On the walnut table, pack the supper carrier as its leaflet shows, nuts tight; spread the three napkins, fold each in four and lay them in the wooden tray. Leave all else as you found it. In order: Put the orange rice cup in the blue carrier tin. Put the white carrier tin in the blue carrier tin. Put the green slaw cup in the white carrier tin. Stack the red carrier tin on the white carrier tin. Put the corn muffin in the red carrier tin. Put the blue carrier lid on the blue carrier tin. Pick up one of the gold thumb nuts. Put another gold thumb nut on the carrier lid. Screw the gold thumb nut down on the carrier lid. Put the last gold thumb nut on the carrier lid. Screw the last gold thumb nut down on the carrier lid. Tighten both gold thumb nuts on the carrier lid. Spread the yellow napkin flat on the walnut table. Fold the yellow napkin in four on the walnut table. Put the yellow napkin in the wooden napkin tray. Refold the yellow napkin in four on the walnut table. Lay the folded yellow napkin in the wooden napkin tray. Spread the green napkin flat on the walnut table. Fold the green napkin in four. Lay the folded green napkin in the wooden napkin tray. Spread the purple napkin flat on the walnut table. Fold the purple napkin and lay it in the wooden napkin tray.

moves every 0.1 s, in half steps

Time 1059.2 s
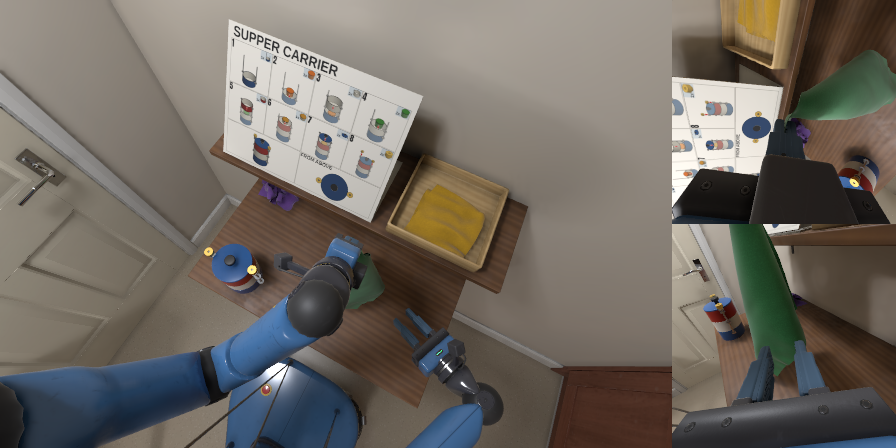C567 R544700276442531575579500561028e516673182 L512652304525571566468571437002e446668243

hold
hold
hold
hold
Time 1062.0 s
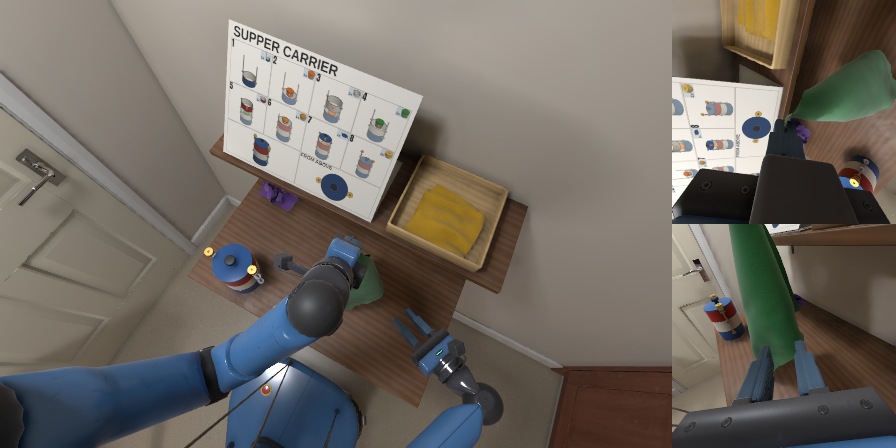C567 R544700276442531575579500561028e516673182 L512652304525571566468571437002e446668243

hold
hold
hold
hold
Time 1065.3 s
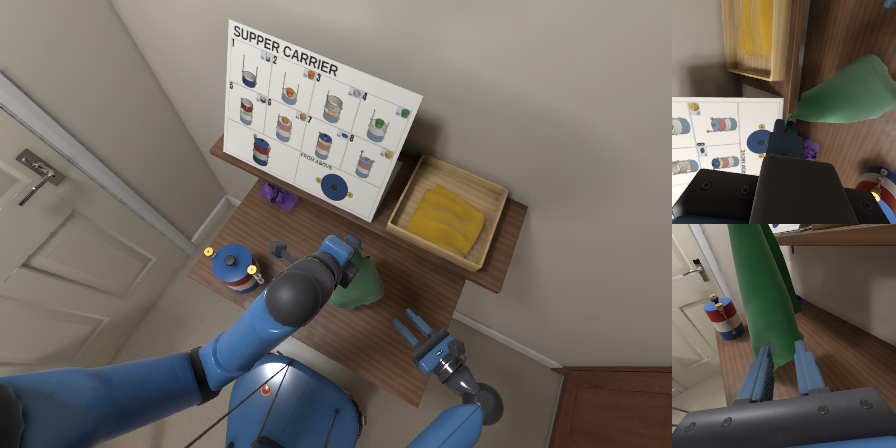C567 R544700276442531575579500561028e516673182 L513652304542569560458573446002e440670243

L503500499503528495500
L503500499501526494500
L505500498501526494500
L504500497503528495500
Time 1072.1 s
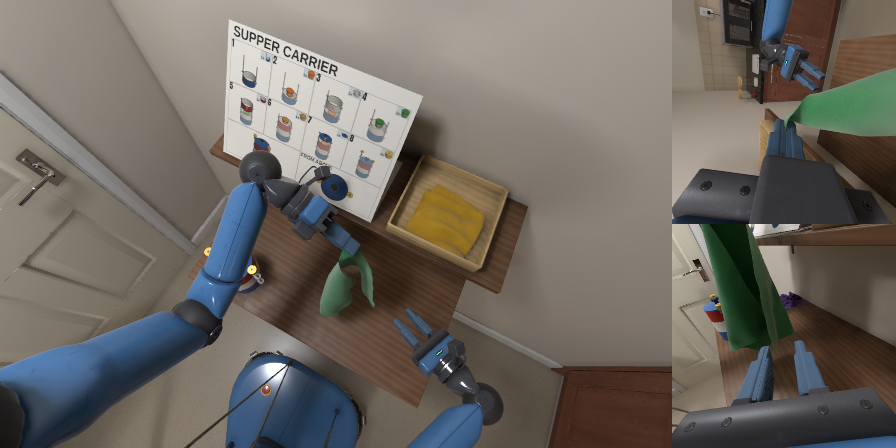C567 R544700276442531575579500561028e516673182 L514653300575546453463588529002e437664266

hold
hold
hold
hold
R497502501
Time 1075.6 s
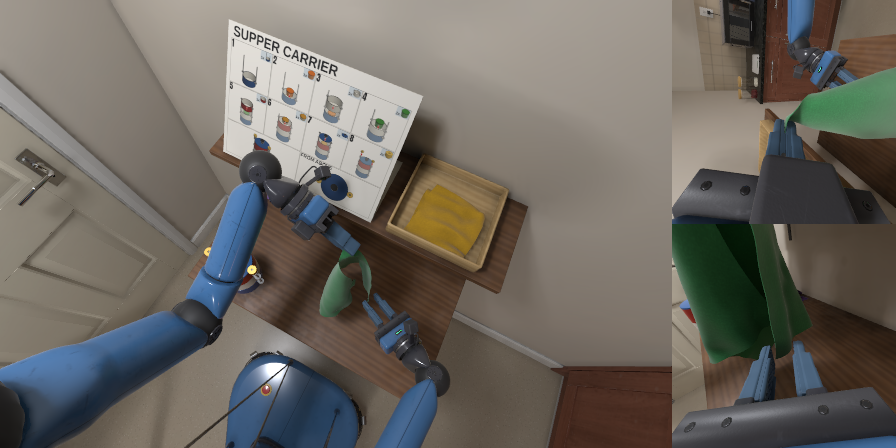C567 R528716288447531579583500556025e514673181 L514653300575546453463588529002e437664266

R502498492500506500500
R501496487500506500500
R503494488500508500500
R503496488500510500500
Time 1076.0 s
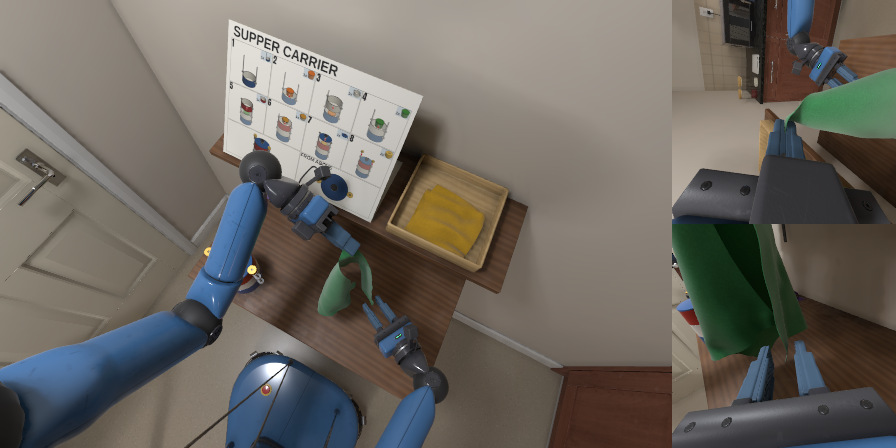C567 R528715286451531581586500552028e511673177 L514653300575546453463588529002e437664266

R504496486500510500503
R504494486500510500500
R504494486500510500500
R504496486500510500500
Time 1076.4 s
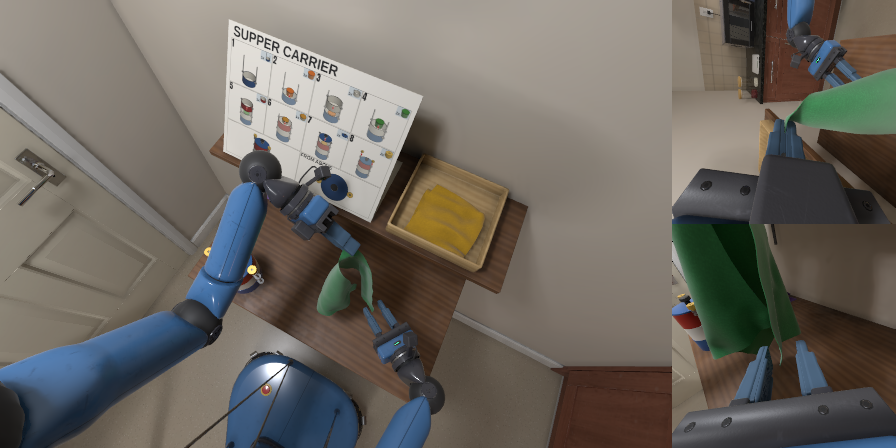C567 R529714283457531585589500545031e508672173 L514653300575546453463588529002e437664266

R504496486500510500500
R504496486500510500500
R504496486500510500503
R503496488500508500500
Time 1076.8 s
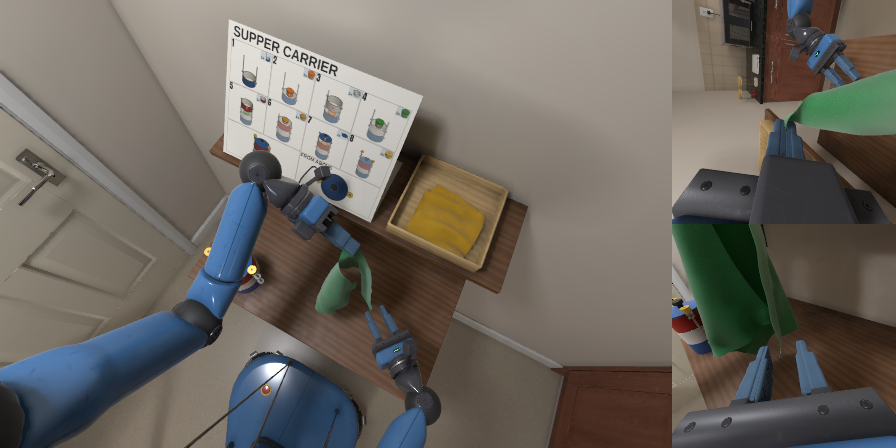C567 R530713280464531588593500538031e504671168 L514653300575546453463588529002e437664266

R502496492500506500500
R503498495
R502498496500502500500
hold
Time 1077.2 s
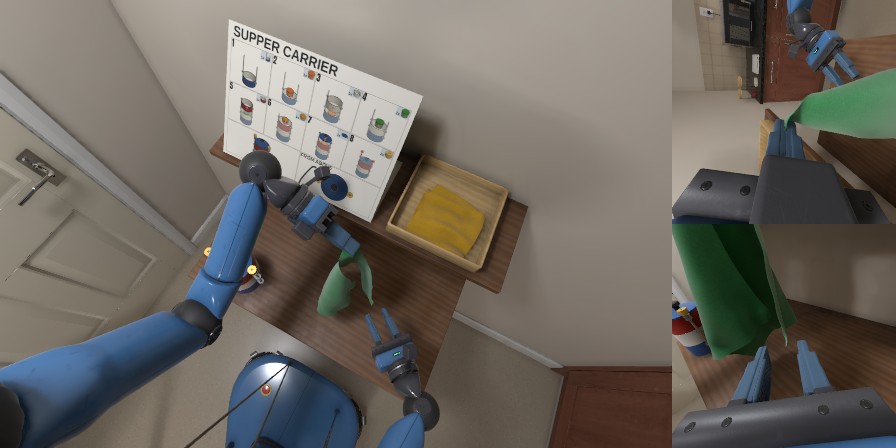C567 R531713279466531589594500535034e503671167 L514653300575546453463588529002e437664266

hold
hold
hold
hold
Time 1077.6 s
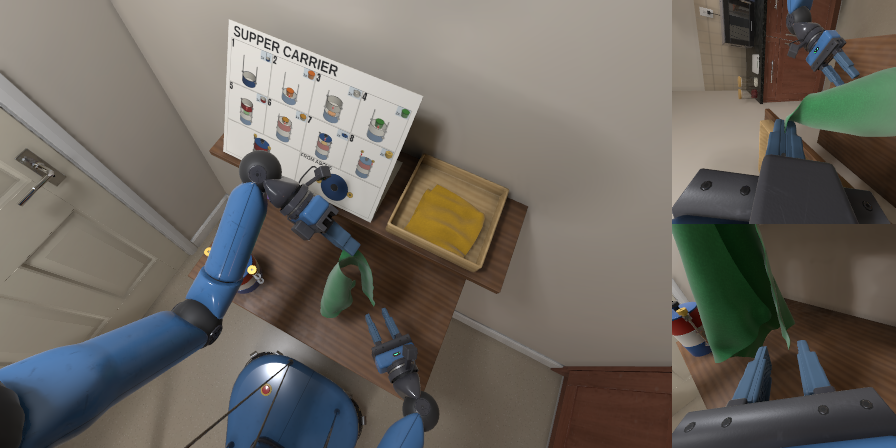C567 R531713279467531589594500535034e503671167 L514653300575546453463588529002e437664266

hold
hold
hold
hold
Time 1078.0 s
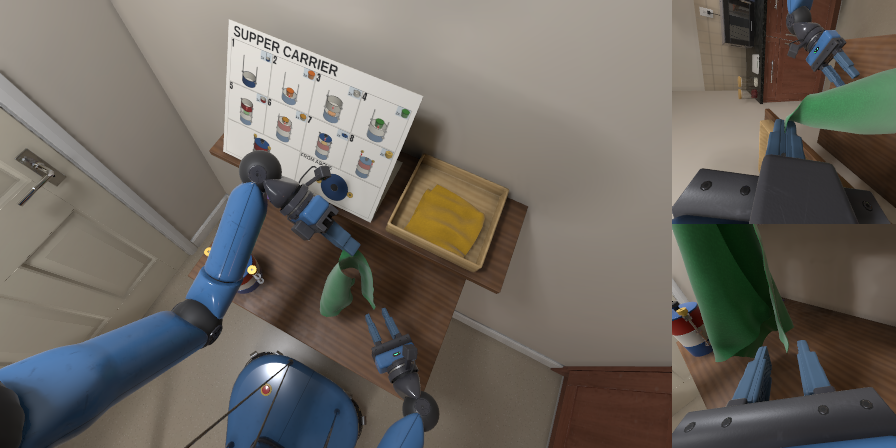C567 R531713279467531589594500535034e503671167 L514653300575546453463588529002e437664266

hold
hold
hold
hold
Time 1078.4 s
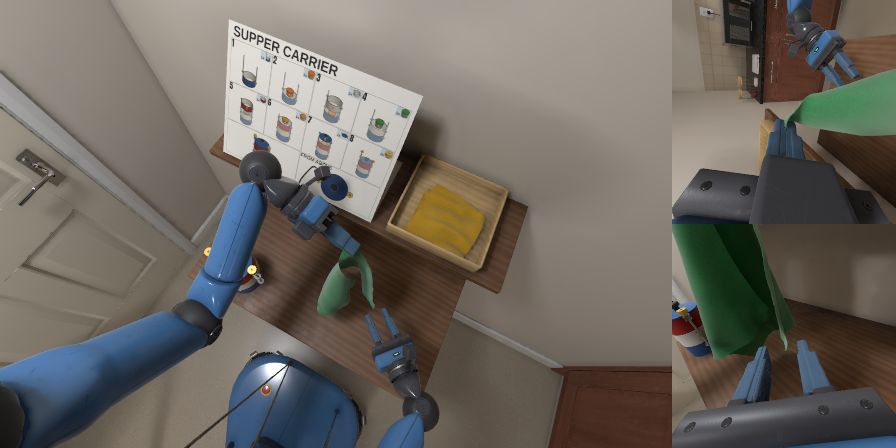C567 R531713279467531589594500535034e503671167 L514653300575546453463588529002e437664266

hold
hold
hold
hold
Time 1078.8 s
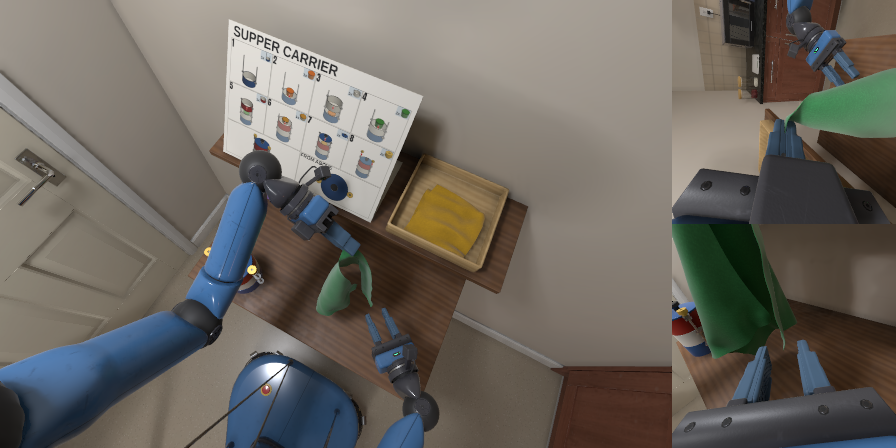C567 R531713279467531589594500535034e503671167 L514653300575546453463588529002e437664266

hold
hold
hold
hold
hold
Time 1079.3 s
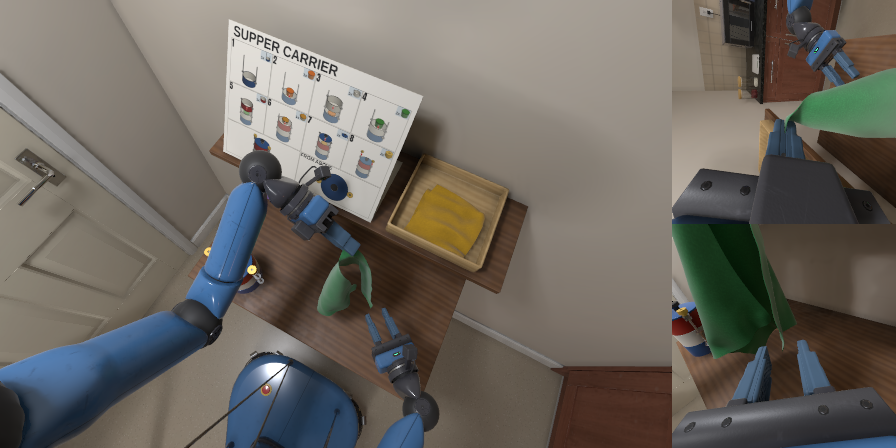C567 R531713279467531589594500535034e503671167 L514653300575546453463588529002e437664266

hold
hold
hold
hold
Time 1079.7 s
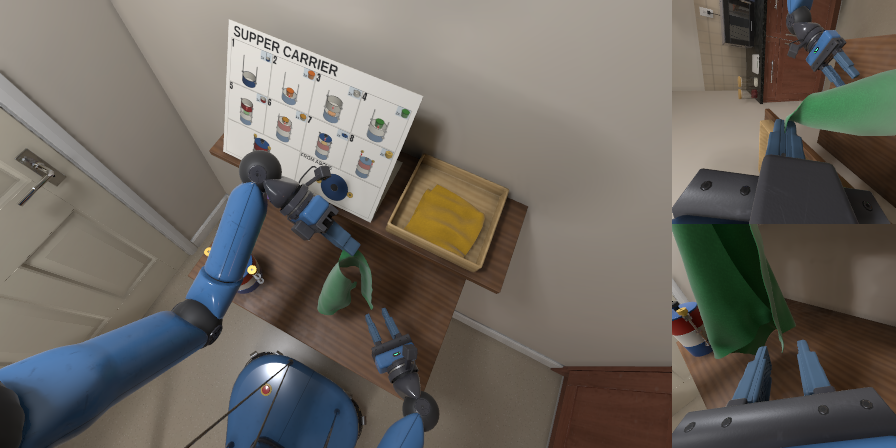C567 R531713279467531589594500535034e503671167 L514653300575546453463588529002e437664266

hold
hold
hold
hold
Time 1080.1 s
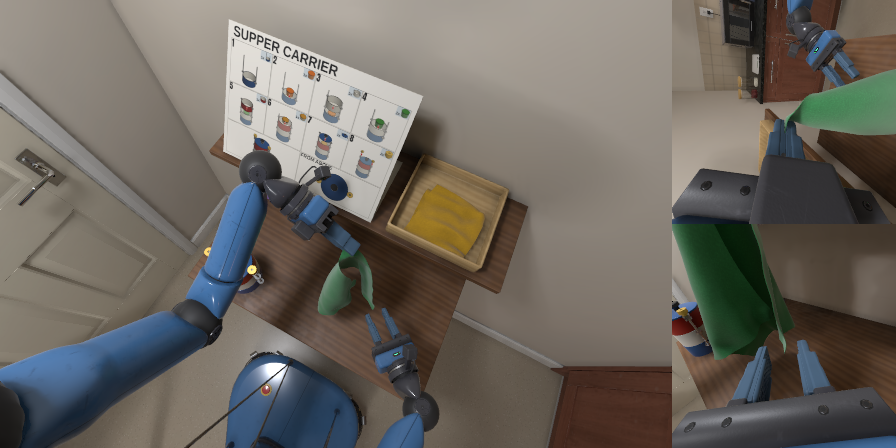C567 R531713279467531589594500535034e503671167 L514653300575546453463588529002e437664266

hold
hold
hold
hold
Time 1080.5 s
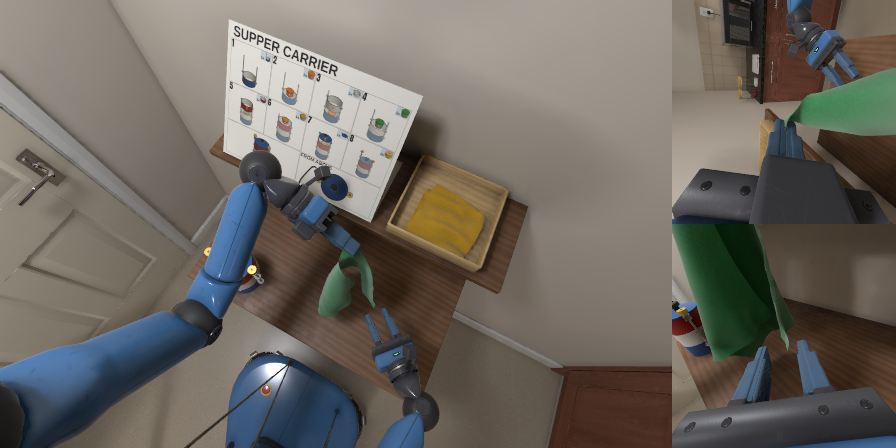C567 R531713279467531589594500535034e503671167 L514653300575546453463588529002e437664266

hold
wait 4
R499500502
R498500504
R497502505
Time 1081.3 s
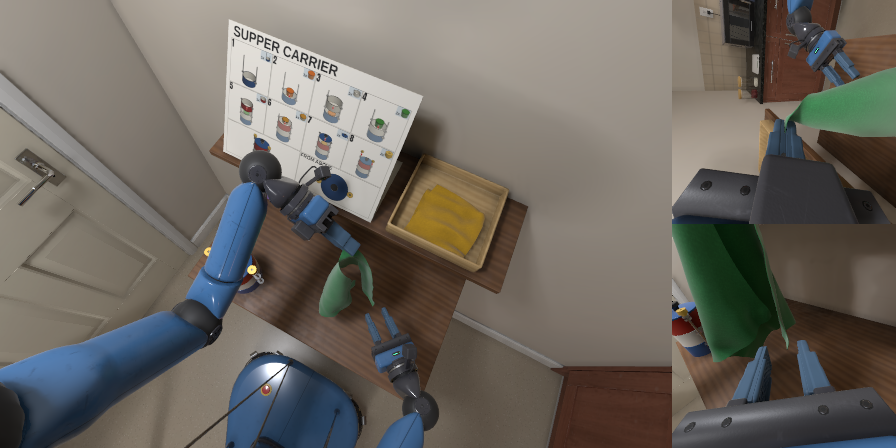C567 R530713279467531589594500535034e503671167 L514653300575546453463588529002e437664266

R498502508
R498504510
R496504514
R495504515
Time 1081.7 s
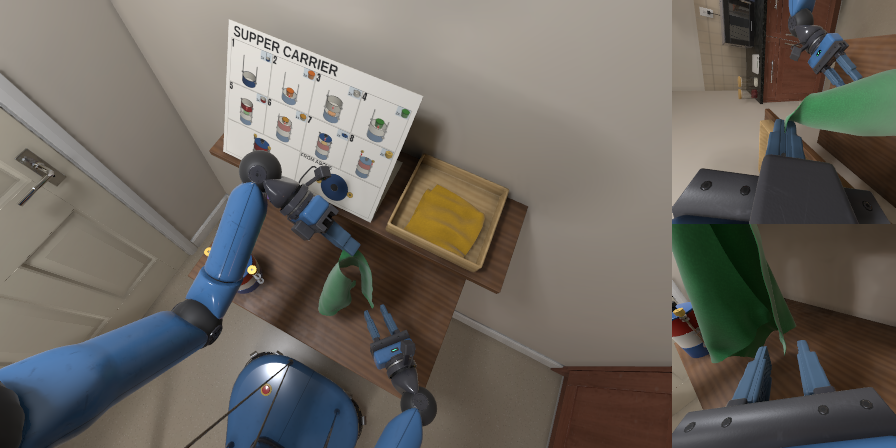C567 R530714282467531589594500535034e504671168 L514653300575546453463588529002e437664266

R496504514
R498504514
R497504516
R495506515
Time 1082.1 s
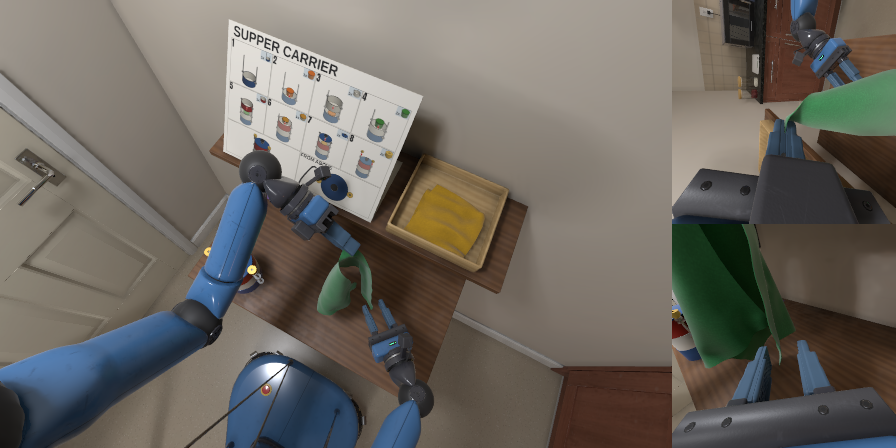C567 R529715285467531589594500535034e506672169 L514653300575546453463588529002e437664266

R496504514
R496504514
R496504514
R497504512
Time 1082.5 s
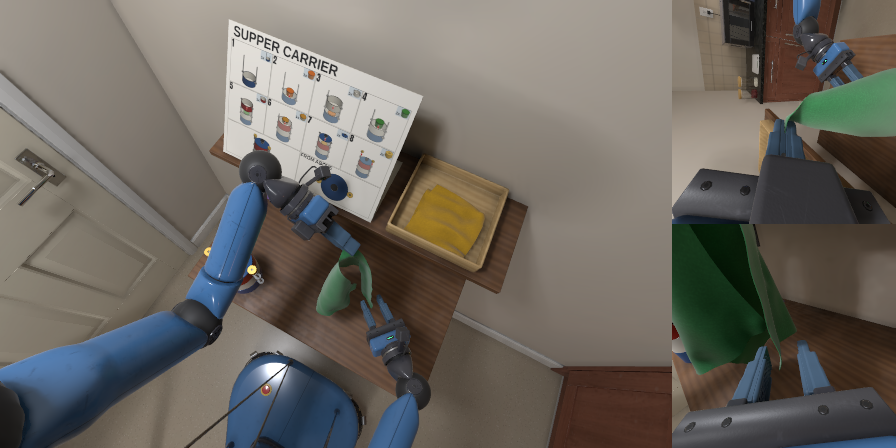C567 R528716288467532589594500535034e508672171 L514653300575546453463588529002e437664266

R498502510
R497502505
R499502502
R500500500
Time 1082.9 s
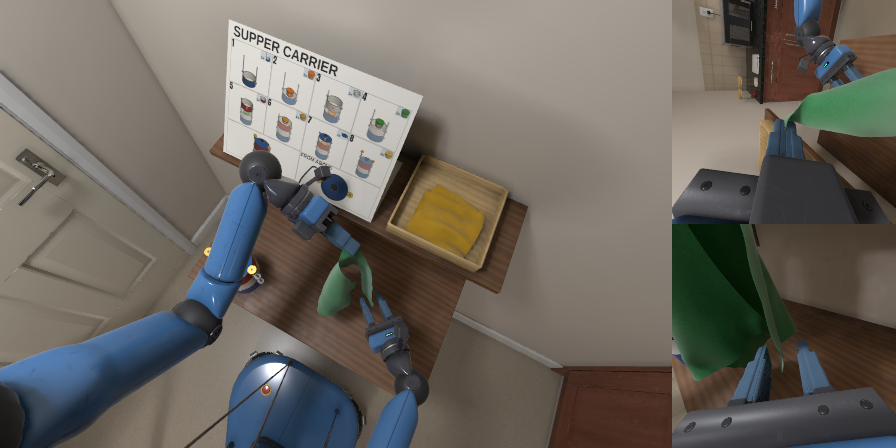C567 R528717290467531589594500535034e509672172 L514653300575546453463588529002e437664266

hold
hold
hold
hold
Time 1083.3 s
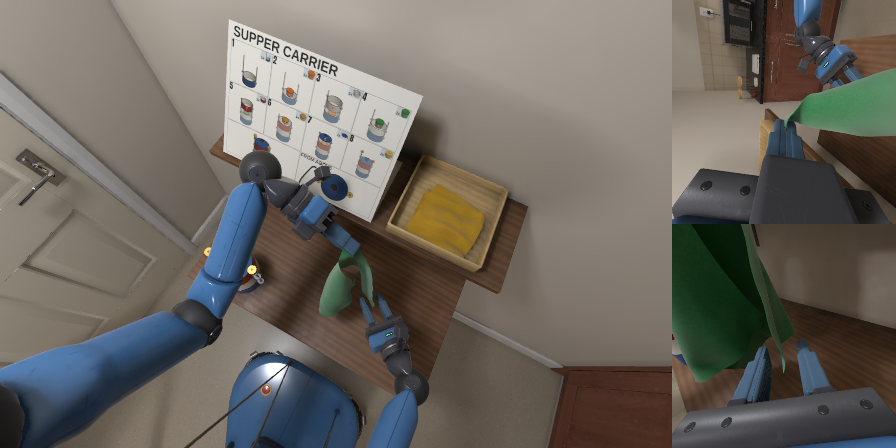C567 R528716290467531589594500535034e509672172 L514653300575546453463588529002e437664266

hold
hold
R500500500500500500493
hold
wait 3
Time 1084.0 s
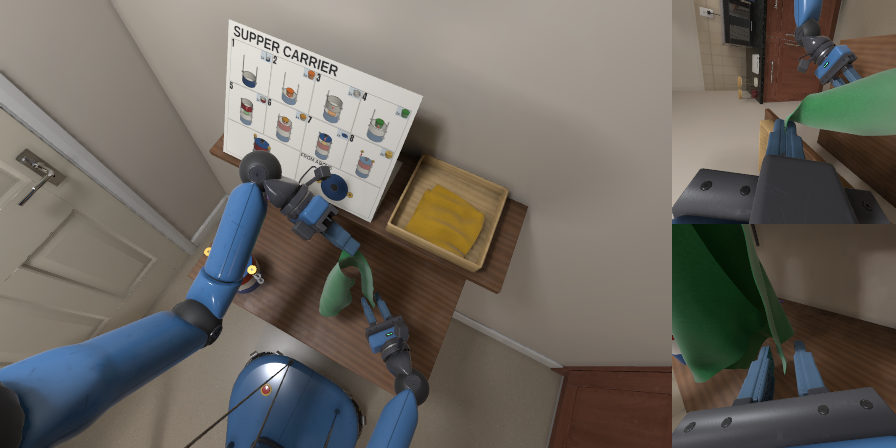C567 R528717290467532589594500535027e509672172 L514653300575546453463588529002e437664266

R500498500500500500497
R500498500500500500493
R500500500500500500493
R500500500500500500494
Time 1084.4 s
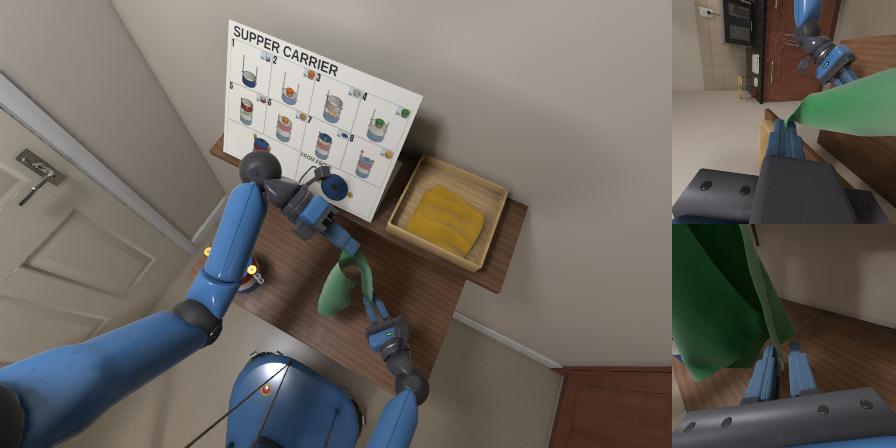C567 R528717290467532589594500535014e509672172 L514653300575546453463588529002e437664266

hold
R500500500500500500495
hold
R500500500500500500497
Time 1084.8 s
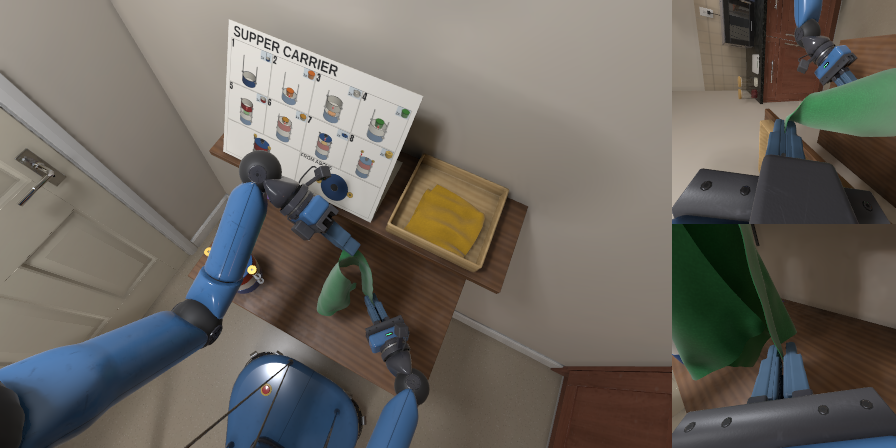C567 R528717290467532589594500535006e509672172 L514653300575546453463588529002e437664266

hold
hold
hold
R498498499500500500497
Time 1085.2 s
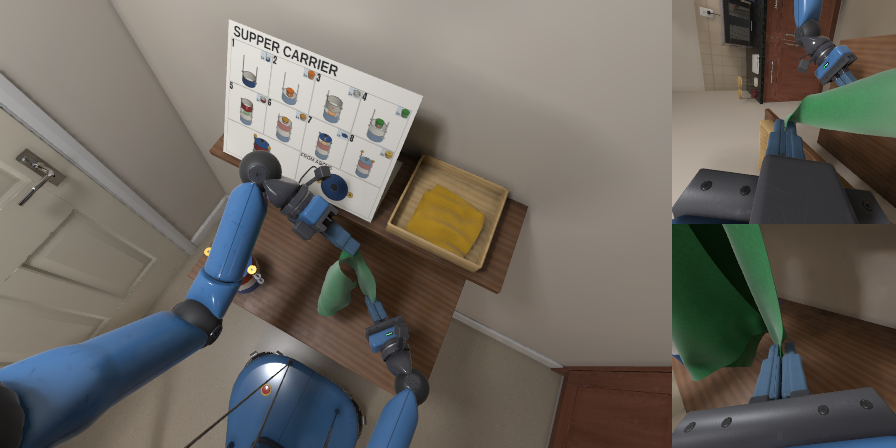C567 R528717290467532589594500535006e509672172 L514653300575546453463588529002e437664266

R499498497500500500504
hold
R500500500
hold
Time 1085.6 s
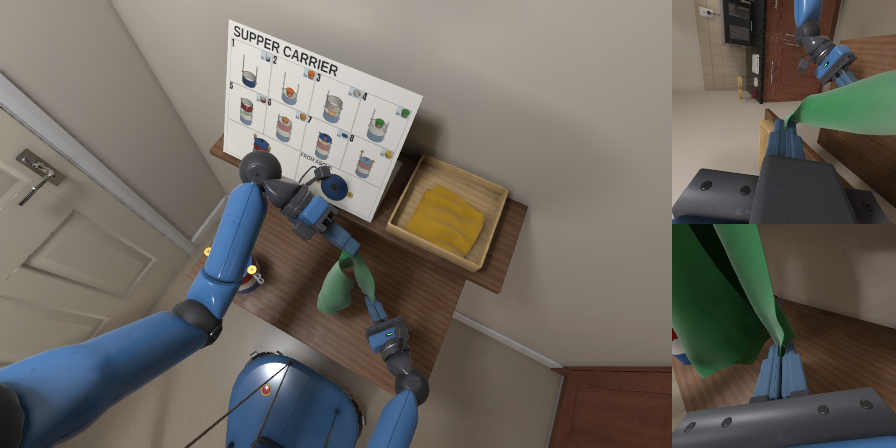C567 R528716290467531589594500535006e509672172 L514653300575546453463588529002e437664266

hold
hold
hold
hold
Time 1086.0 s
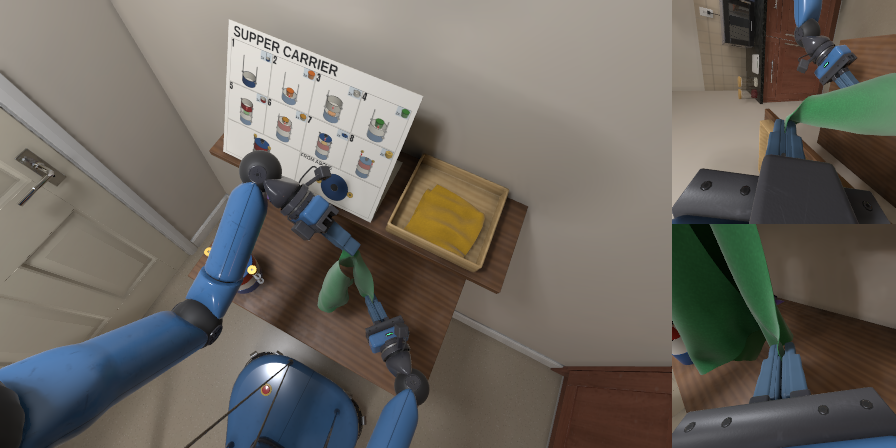C567 R528716290467532589594500535005e509672172 L514653300575546453463588529002e437664266

hold
hold
hold
hold
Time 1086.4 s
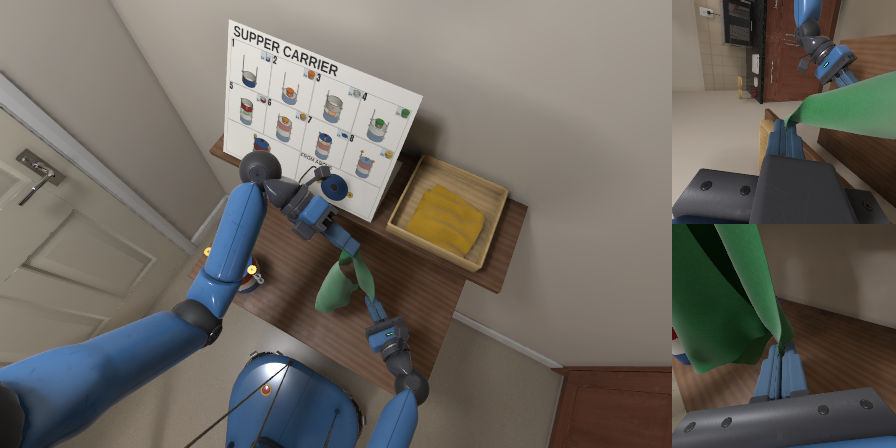C567 R528717290467532589594500535006e509672172 L514653300575546453463588529002e437664266

hold
hold
hold
hold
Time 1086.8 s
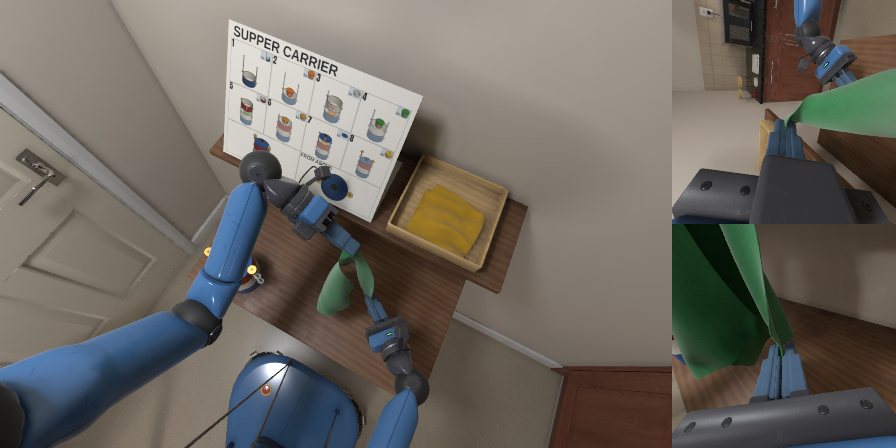C567 R528717290467532589594500535006e509672172 L514653300575546453463588529002e437664266

hold
hold
hold
hold
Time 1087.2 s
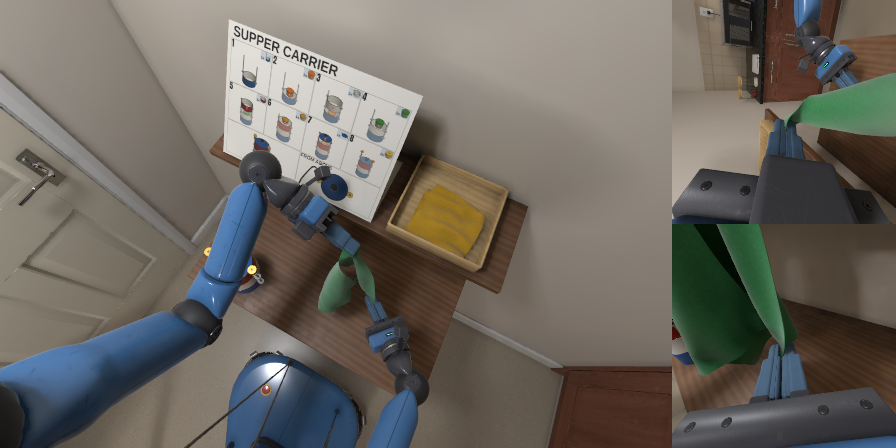C567 R528717290467532589594500535006e509672172 L514653300575546453463588529002e437664266

hold
hold
hold
hold
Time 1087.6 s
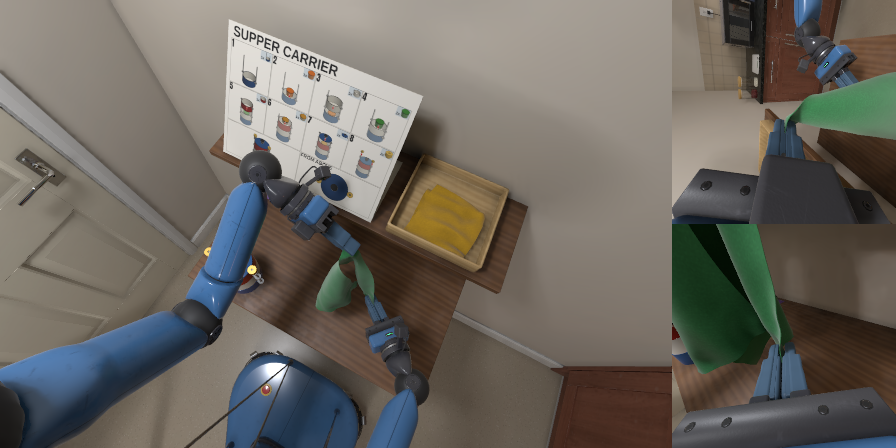C567 R528717290467532589594500535006e509672172 L514653300575546453463588529002e437664266

hold
hold
hold
hold
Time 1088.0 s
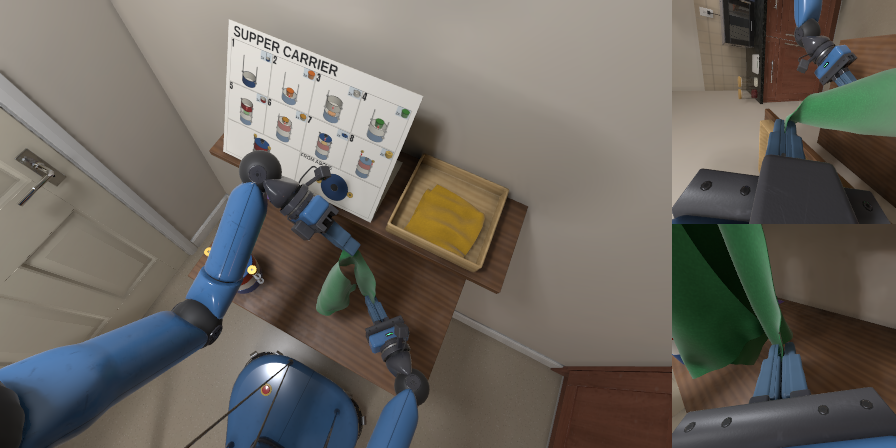C567 R528717290467531589594500535006e509672172 L514653300575546453463588529002e437664266

hold
hold
hold
hold
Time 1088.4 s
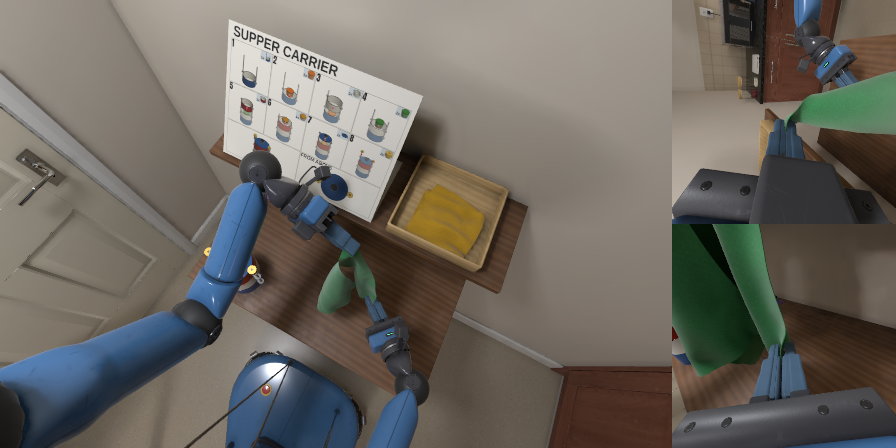C567 R528717290467532589594500535006e509672172 L514653300575546453463588529002e437664266

hold
hold
hold
hold
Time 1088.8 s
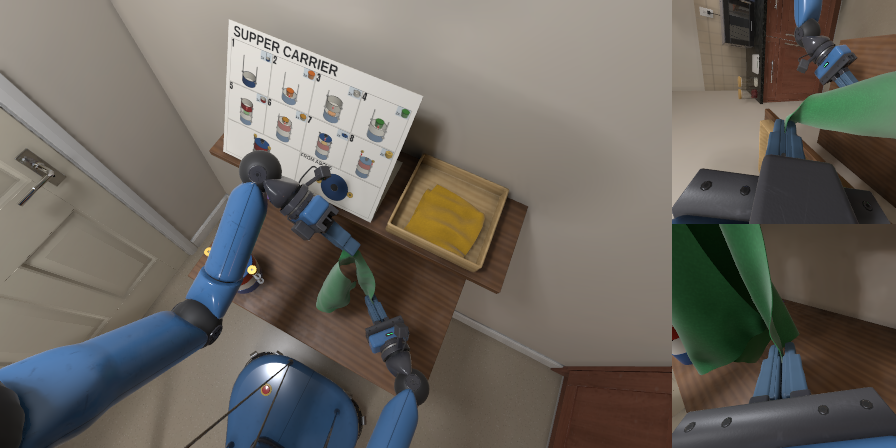C567 R528717290467532589594500535006e509672172 L514653300575546453463588529002e437664266

hold
hold
hold
hold
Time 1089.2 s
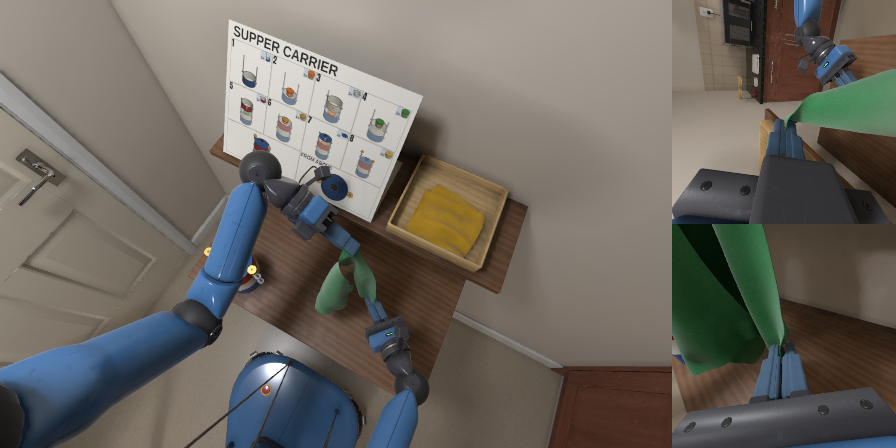C567 R528716290467532589594500535006e509672172 L514653300575546453463588529002e437664266

hold
hold
hold
hold
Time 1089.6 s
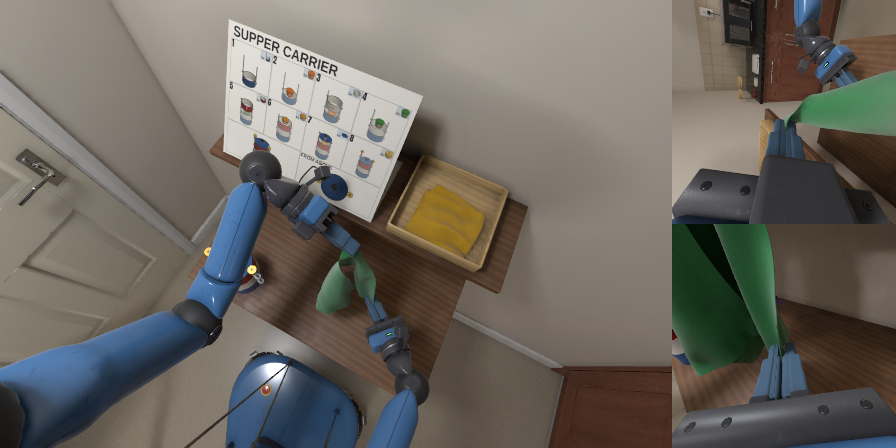C567 R528717290467532589594500535006e509672172 L514653300575546453463588529002e437664266

hold
hold
hold
hold
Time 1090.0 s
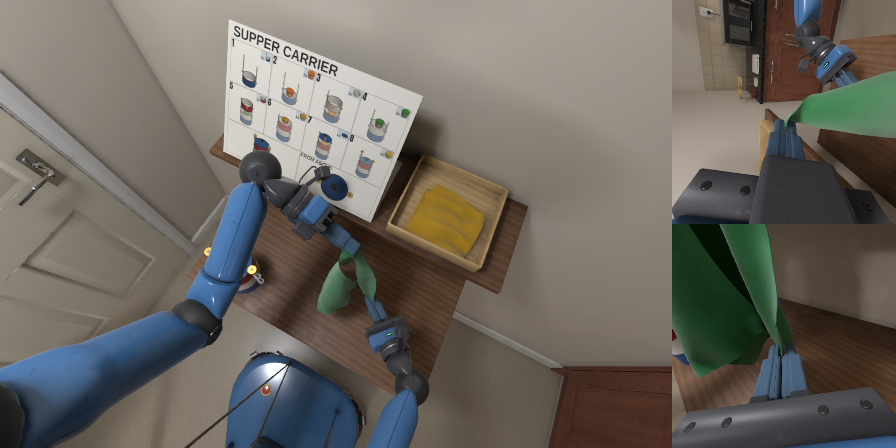C567 R528717290467532589594500535006e509672172 L514653300575546453463588529002e437664266

hold
hold
hold
hold
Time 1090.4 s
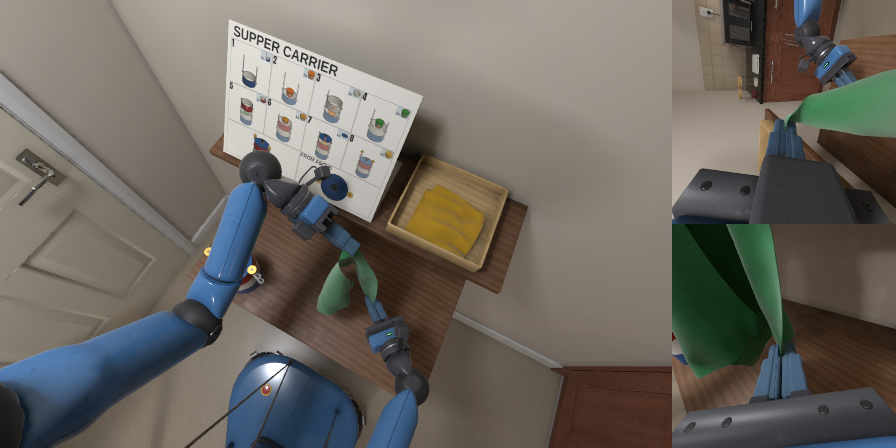C567 R528717290467532589594500535006e509672172 L514653300575546453463588529002e437664266

hold
hold
hold
hold
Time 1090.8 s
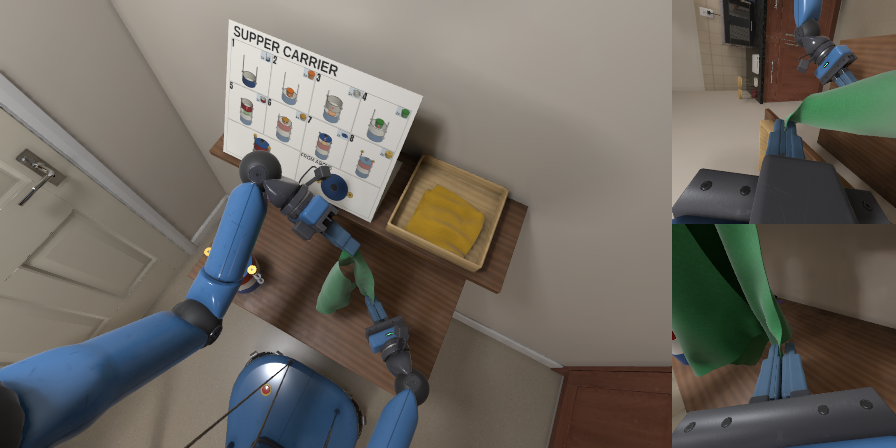C567 R528716290467532589594500535006e509672172 L514653300575546453463588529002e437664266

hold
hold
hold
hold
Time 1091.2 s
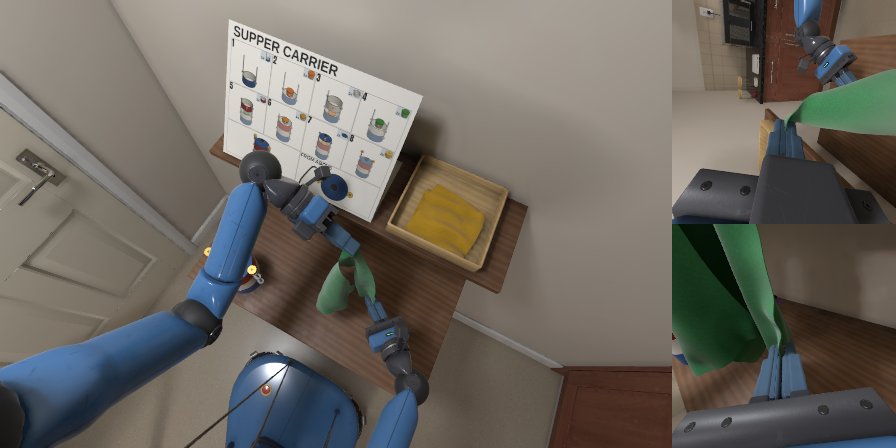C567 R528717290467532589594500535006e509672172 L514653300575546453463588529002e437664266

hold
hold
hold
hold
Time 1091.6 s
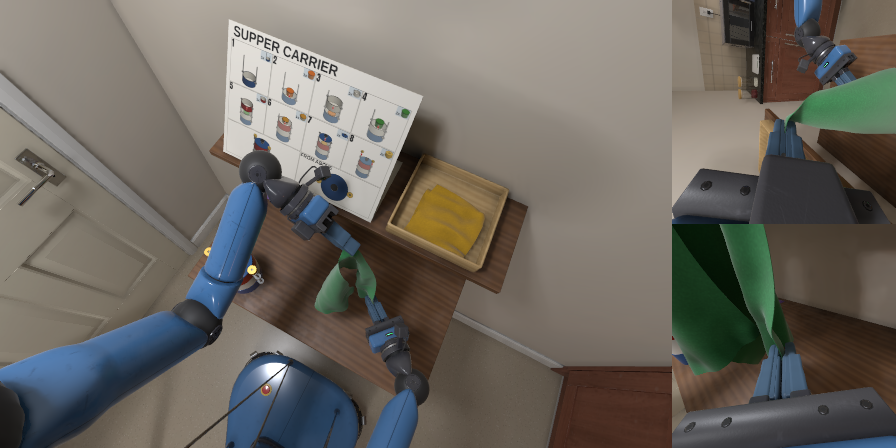C567 R528717290467532589594500535006e509672172 L514653300575546453463588529002e437664266

hold
hold
hold
hold
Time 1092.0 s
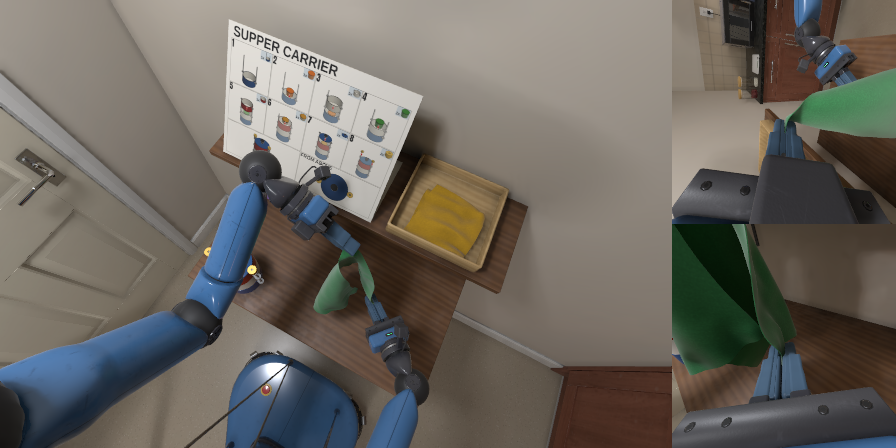C567 R528717290467532589594500535006e509672172 L514653300575546453463588529002e437664266

hold
hold
hold
hold
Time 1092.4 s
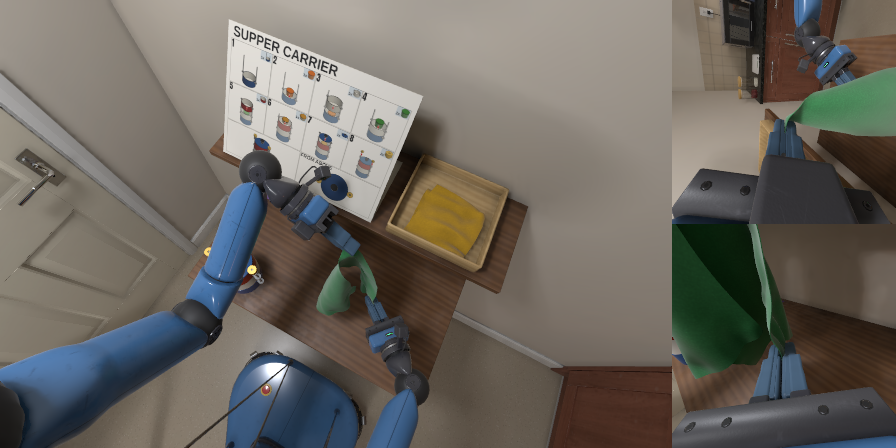C567 R528716290467532589594500535006e509672172 L514653300575546453463588529002e437664266

hold
hold
hold
hold
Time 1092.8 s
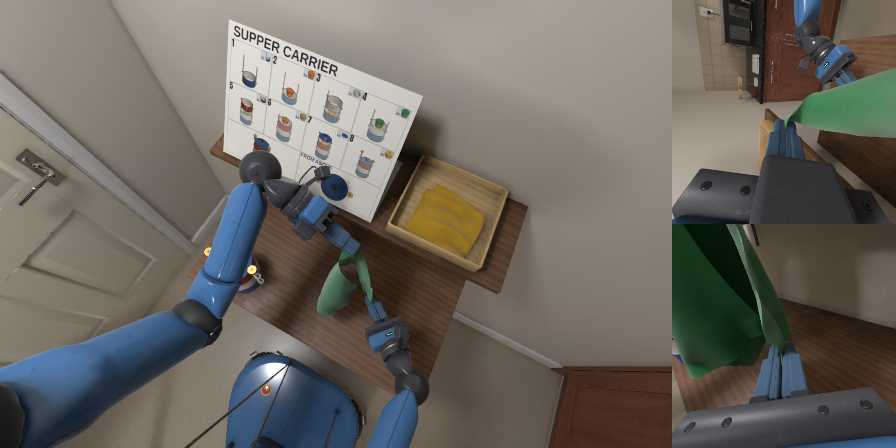C567 R528717290467532589594500535006e509672172 L514653300575546453463588529002e437664266

hold
hold
hold
hold
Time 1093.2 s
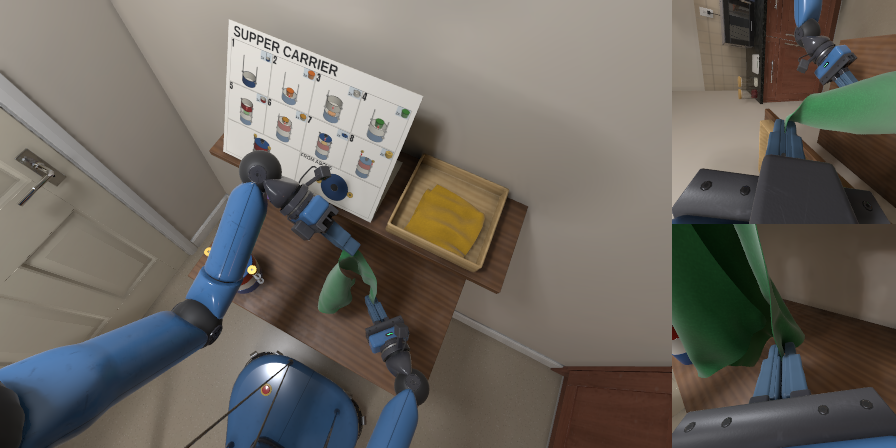C567 R528717290467532589594500535006e509672172 L514653300575546453463588529002e437664266

hold
hold
hold
hold
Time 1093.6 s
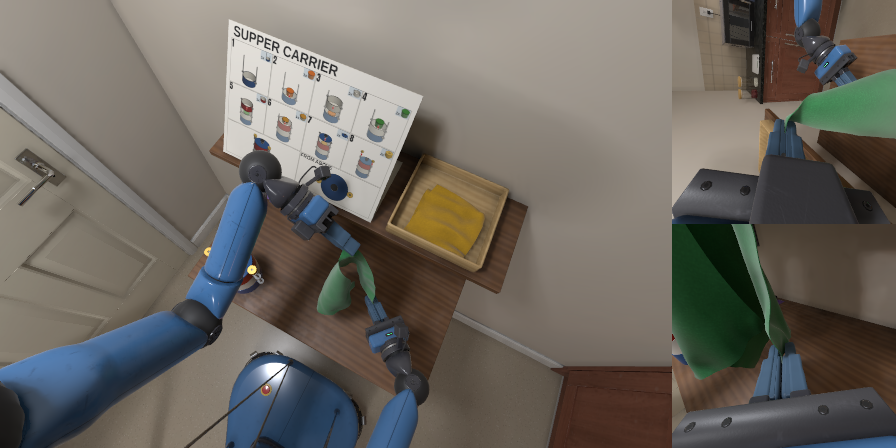C567 R528717290467532589594500535006e509672172 L514653300575546453463588529002e437664266

hold
hold
hold
hold
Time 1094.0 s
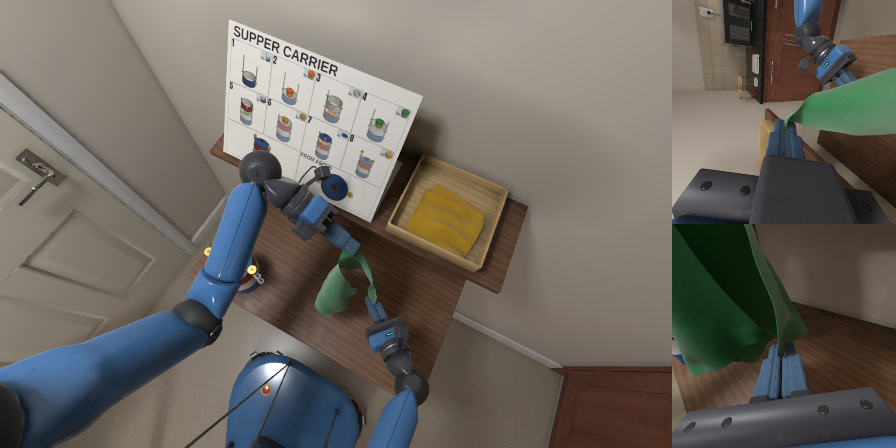C567 R528717290467532589594500535006e509672172 L514653300575546453463588529002e437664266

hold
hold
hold
hold
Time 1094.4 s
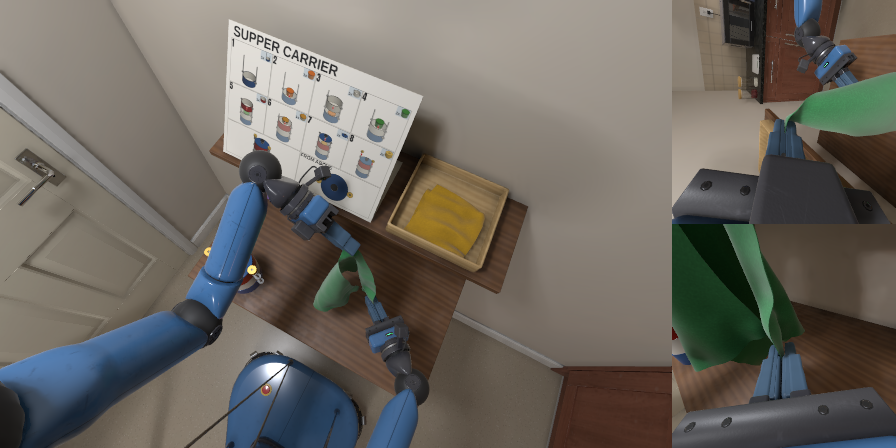C567 R528717290467532589594500535006e509672172 L514653300575546453463588529002e437664266

hold
hold
hold
hold
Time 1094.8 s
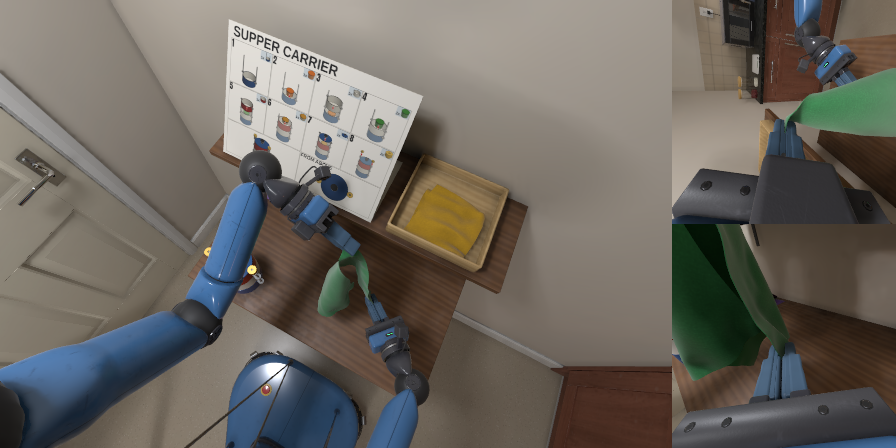C567 R528717290467532589594500535006e509672172 L514653300575546453463588529002e437664266

hold
hold
hold
hold
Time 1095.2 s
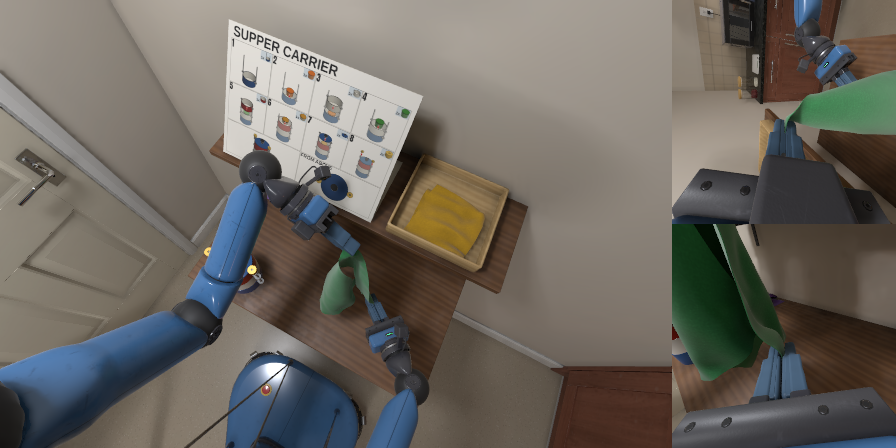C567 R528717290467532589594500535006e509672172 L514653300575546453463588529002e437664266

hold
hold
hold
hold
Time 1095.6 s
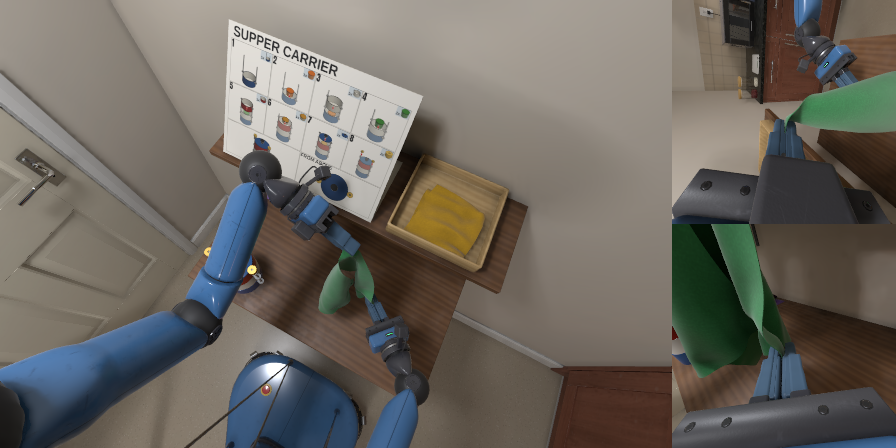C567 R528717290467532589594500535006e509672172 L514653300575546453463588529002e437664266

hold
hold
hold
hold
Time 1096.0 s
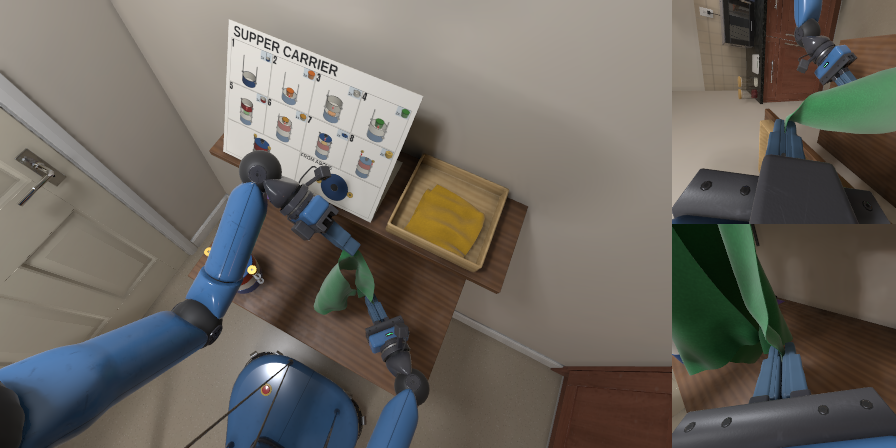C567 R528717290467532589594500535006e509672172 L514653300575546453463588529002e437664266

hold
hold
hold
hold
